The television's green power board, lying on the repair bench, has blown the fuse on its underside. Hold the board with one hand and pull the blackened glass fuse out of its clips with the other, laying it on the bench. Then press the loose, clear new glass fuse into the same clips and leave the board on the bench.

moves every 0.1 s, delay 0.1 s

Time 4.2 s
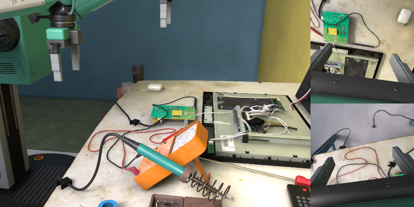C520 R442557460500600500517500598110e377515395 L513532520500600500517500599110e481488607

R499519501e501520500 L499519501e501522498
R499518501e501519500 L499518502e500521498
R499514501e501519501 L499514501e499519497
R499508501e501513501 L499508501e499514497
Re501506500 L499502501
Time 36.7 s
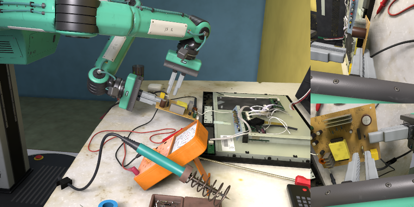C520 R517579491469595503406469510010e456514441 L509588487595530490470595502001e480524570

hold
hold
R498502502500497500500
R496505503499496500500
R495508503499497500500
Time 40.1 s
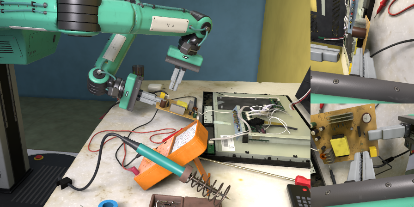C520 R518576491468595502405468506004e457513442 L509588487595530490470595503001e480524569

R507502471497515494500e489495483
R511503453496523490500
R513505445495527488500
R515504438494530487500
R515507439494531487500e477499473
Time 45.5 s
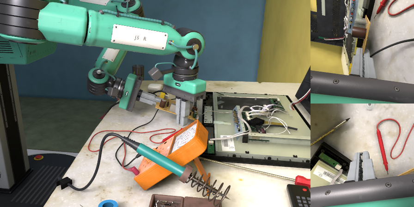C520 R521583443497600502432496573004e434513416 L509588487595530490470595503001e480524569

R496488559504476509500
R495492561504474509500e530500531
R495492562505473509500e530500534
R495491561505474509500e530502537
R495493559505475510500e530504541
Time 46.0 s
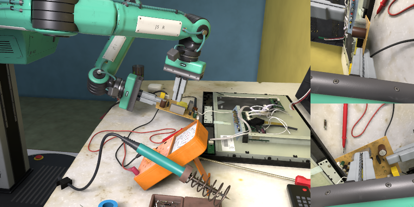C520 R519578473479598504409479535004e447512428 L509588487595530490470595503001e480524569

R494499548504479508500e522504534
R493505535503485505500
R493508517502493502500
R495508506
R497506501
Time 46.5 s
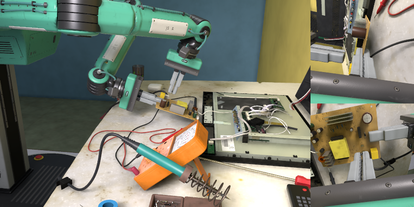C520 R517579492468595502406468508004e457514442 L509588487595530490470595503001e480524569

R498502501500500500500
hold
hold
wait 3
R499498500
hold
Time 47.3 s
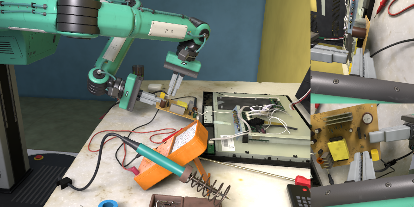C520 R517581492468595502406468508004e457515442 L509588487595530490470595503001e480524569

hold
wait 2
R497503501499499502500
R495506501498498503500
R495508501499499503500
R496507501
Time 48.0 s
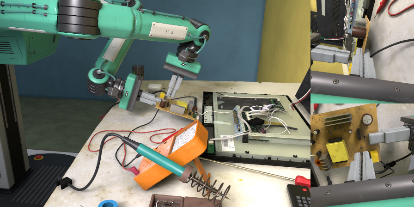C520 R516582491466594501406466507004e457516442 L509588487595530490470595503001e480524569

R496508501
R496507501
R497507501
R497507500
R496507500
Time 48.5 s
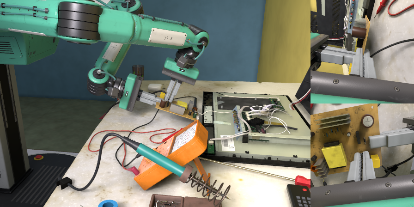C520 R514586491465594501407465507004e457518442 L509588487595530490470595503001e480524569

R496508500
R495510501
R495511501 L501494501500500498500
R494511501
R495511500
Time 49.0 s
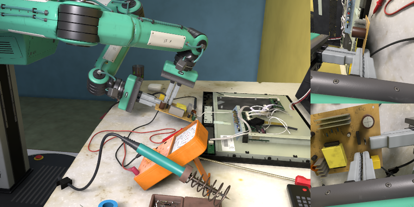C520 R514588491465594501407465507004e457519442 L509589487594533490467594503001e480525570

R495511500
hold
hold
R495511501
R494512501
R494513501
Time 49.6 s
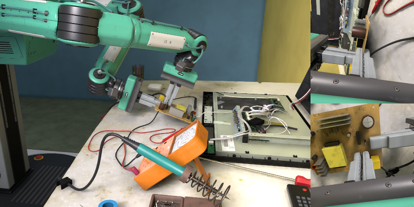C520 R514589491465594501407465507004e457520442 L508590487594534490466594503001e480525570

R493514500
R494514500500500500500
hold
hold
hold
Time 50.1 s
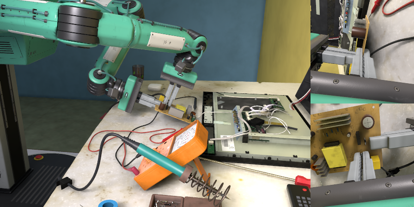C520 R513590491465594501406465507004e457520442 L508590487593534490466594502001e480525570

R495508500
R497503500e501500502
R499498500
R500495501
R501494501
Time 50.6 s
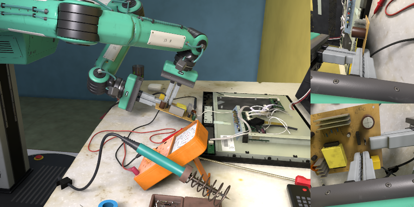C520 R514588491465594501407465507004e457518442 L509589487594533490467594502001e480524570

R501494500
R500495500
hold
hold
hold
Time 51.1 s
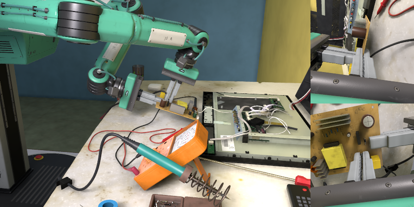C520 R514586491465594501407465507004e457518442 L509588487595530490470595503001e480524569

hold
R500497501
R500496501
R500496501
R500496501
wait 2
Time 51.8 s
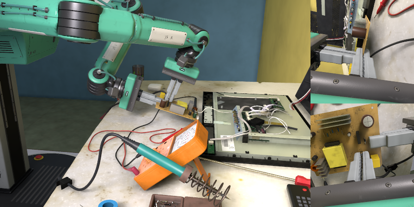C520 R515585491465594501407465507004e457517442 L509588487595530490470595503001e480524569

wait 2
R500497501
R500495501
R500495501
hold
R499501501
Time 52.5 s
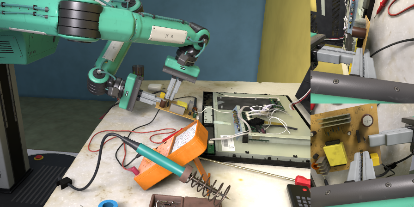C520 R515584491465594501407465507004e457517442 L509588487595530490470595503001e480524569

R498504501
R497505501
R497505501
R497505501
R497504501
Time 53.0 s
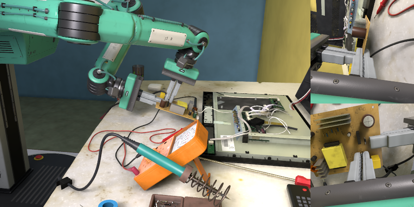C520 R514587491465594501407465507004e457518442 L509588487595531490470595503001e480524569

hold
hold
R499499501
R500497501
hold
R499498501
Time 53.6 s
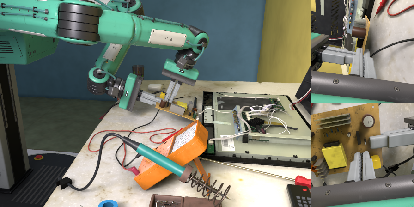C520 R514587491465594501407465507004e457518442 L509588487595531490469595503001e480524570

hold
hold
R499498501
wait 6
R499498501499500500510
R499498501499500500505
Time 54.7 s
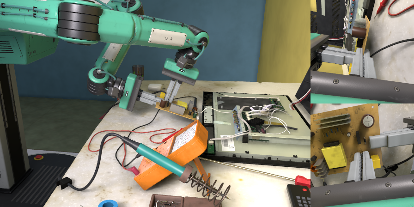C520 R514586491465594501407465507004e457518442 L509588487595530490470595503001e480524569

hold
R499499501
hold
hold
R499499501500500500492
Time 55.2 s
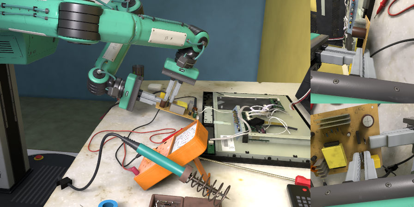C520 R514586491465594500407465507008e457518442 L509588487595530490470595503001e480524569

hold
R500499501
hold
hold
hold
R500496501
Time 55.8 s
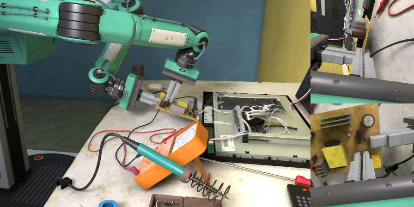C520 R515586491465594500407465507004e457518443 L509588487595530490470595503001e480524569

R500494501
R502491501
R502489501e501493503
R502489501
R502491500
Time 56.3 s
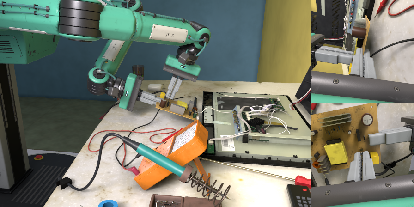C520 R516583491465594500407465507004e458516443 L509588487595530490470595503001e480524569

R501495500
hold
hold
R497502502
R496506502
R495509502
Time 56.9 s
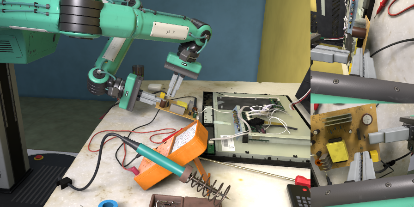C520 R516582491465594500407465507004e458515443 L509588487595530490470595503001e480523569

R496509501
R496508501500500499500
R496507501
R496507501
R496507501
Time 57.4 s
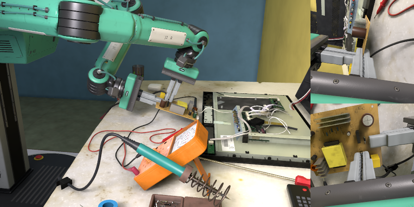C520 R514586492466594500406466507004e457518442 L509588487595531490470595503001e480523569

R496509501
R495510501
R494512501
R494513501
R494513500
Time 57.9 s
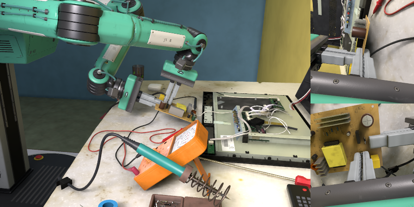C520 R514588492466594500406466507004e457519442 L508589487594533490467594503001e480524570

R494513500
hold
hold
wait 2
R496507500
R498503500
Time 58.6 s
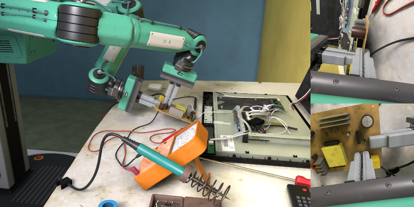C520 R513589492466594500406466507004e457519441 L508590487594534490466594502001e480525570

R499499501
R500496501e504497505
R500495501
R500495501
R500496500
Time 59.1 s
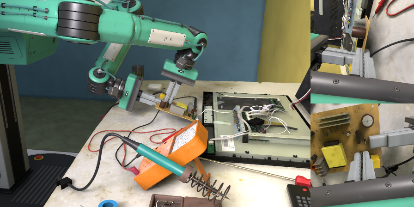C520 R514587492465594500406466507004e457518442 L509588487594532490468595502001e480524570

hold
hold
R499499501
R499499501500500500510
R499499501500500500505
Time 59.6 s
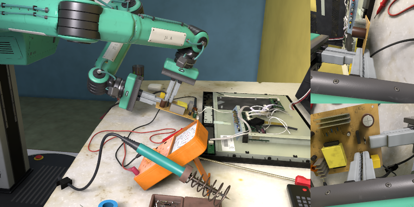C520 R514586492465594500406466507004e457517442 L509588487595531490470595503001e480524570

hold
hold
hold
hold
R500497501
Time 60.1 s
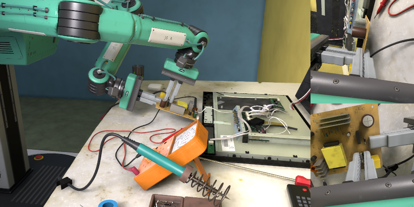C520 R514586492465594500406465507008e457518442 L509588487595530490470595503001e480524570

R501495501
hold
hold
hold
R499498501500500500492
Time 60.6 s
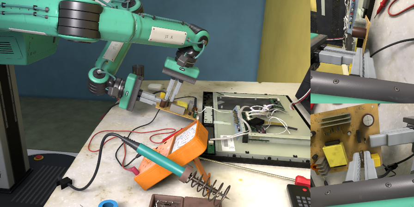C520 R515585492465594500406465507008e457517442 L509588487595530490470595503001e480524570

hold
hold
hold
hold
hold
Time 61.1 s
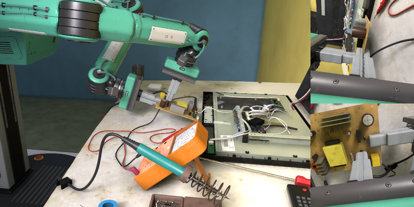C520 R515585492465594500406465507000e457517442 L509588487595530490470595503001e480524570

R500494501
R502489501499501500510
R504487501497508500506
R504489502494516500509
R504494501491525500500
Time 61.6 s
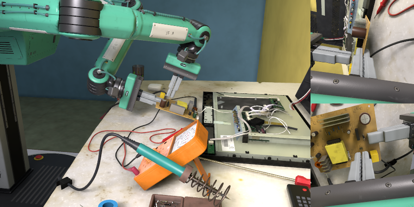C520 R516582492465594500407466515004e458516443 L509588487595530490470595503001e480524570

R503498501489531499505e503496504
R503500501487534499500
R503500501487535499505
R503500501487535499500e502497505
R502500500487535499505
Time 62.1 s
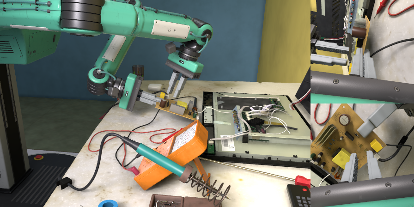C520 R518581492467594501432476569018e458514444 L509588487595530490470595503001e480524569

R502500501487535500500
R502500501488535500505e504497507
R503500501488536499500
R503500500487534499500
R501500501490527500500
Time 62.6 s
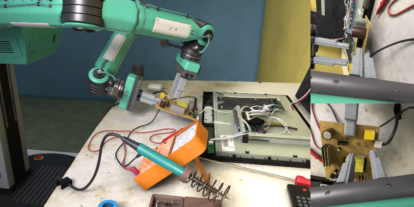C520 R520582492468595500488496599028e459511446 L509588487595530490470595503001e480524569

R501499501493519500500
R500499500496511499500e503498504
R499499501498504499503
R499498501
R499499501
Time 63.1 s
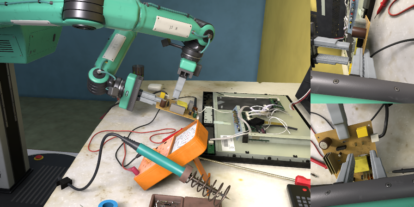C520 R521582492468595499512505599031e460509447 L509588487595530490470595503001e480523569

hold
hold
R498501501501499501500
R497504500502498501496
R497508500502497501500
R497509500502497500500
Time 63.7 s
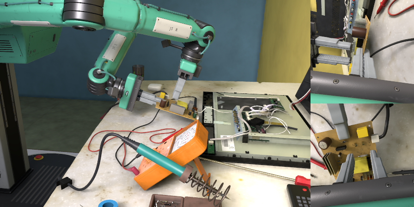C520 R520583491467595500511504599027e460510447 L509588487595530490470595503001e480523569

R497508501502498500500
R497506501501499500500
R498504501
R499502501
R499500501
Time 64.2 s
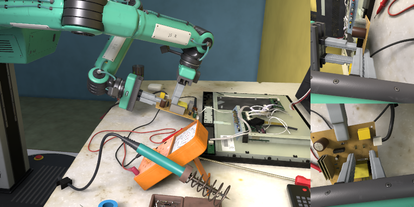C520 R519587491467594501507501600027e459513446 L509588487595530490470595503001e480523569

hold
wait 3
R500499500500500500473
hold
hold
hold
